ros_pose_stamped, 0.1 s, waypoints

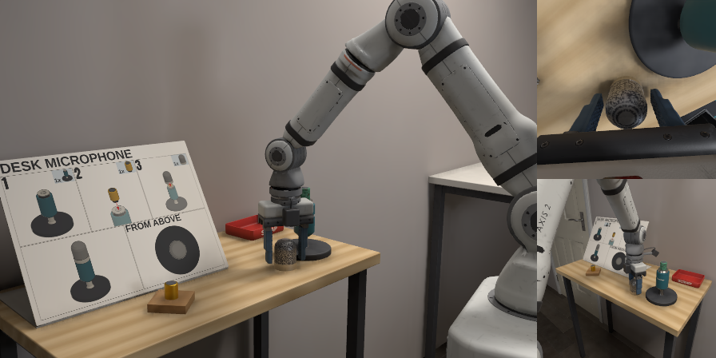R 562 14 828, 0 0 -100, -66 -75 0, 64. Camera -43 1060 1236, 52 -83 -19, -85 -53 0
pose: {position: {x: 0.5618, y: 0.0145, z: 0.8278}, orientation: {x: 0.936, y: -0.352, z: 0.000, w: 0.002}}
gripper: {position: 0.0643}

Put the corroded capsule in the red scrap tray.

pose: {position: {x: 0.5621, y: 0.0144, z: 0.8613}, orientation: {x: 0.936, y: -0.352, z: -0.003, w: 0.002}}
